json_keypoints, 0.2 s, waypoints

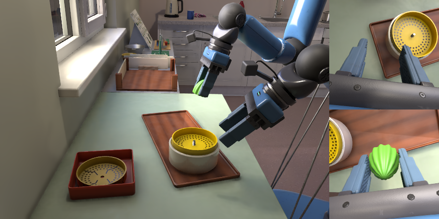R 484 -51 853, 33 6 -94, 6 -100 -4, 47. L 482 210 848, 64 -19 -74, -26 -97 2, 54. Camera 675 752 1150, -9 -91 -41, -100 9 2
{"right": {"points": [444.5, -58.2, 966.3, 482.0, -18.0, 854.5, 485.8, -84.9, 851.8]}, "left": {"points": [404.6, 233.2, 937.1, 472.1, 174.6, 848.8, 491.4, 246.3, 847.2]}}

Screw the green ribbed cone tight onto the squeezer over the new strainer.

{"right": {"points": [467.4, -13.1, 962.3, 492.5, 22.1, 846.8, 500.9, -34.3, 845.5]}, "left": {"points": [396.0, 272.2, 942.0, 466.2, 202.4, 853.3, 484.1, 315.0, 852.2]}}
